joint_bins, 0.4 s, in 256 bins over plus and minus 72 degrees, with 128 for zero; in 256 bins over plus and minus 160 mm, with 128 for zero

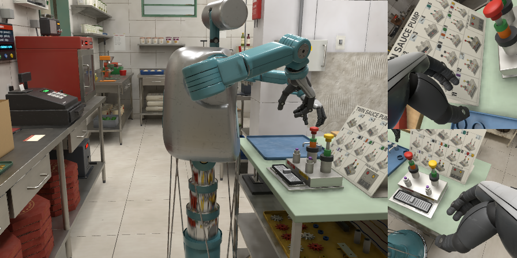R joints 96 107 -73 134 -63 77 -145, 258 -323 334, -35 43 -83, 94 13 -33, 40, tips 15 19 125, 21 74 125, 4 74 125. L joints 78 50 -82 104 72 -52 10, 509 167 181, 3 2 -100, -70 71 -1, 42, tips 15 -19 125, 24 -75 126, 7 -75 125. Torso joints 402. Base. Camera -53 -1414 529, 1 97 -23, 100 -1 0

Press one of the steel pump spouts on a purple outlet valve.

128 128 128 128 128 128 128 107 128 128 128 128 128 128 128 128 128 120 127 132 92 156 135 79 111 128 128 128 128 128 128 128 128 128 128 128 128 128
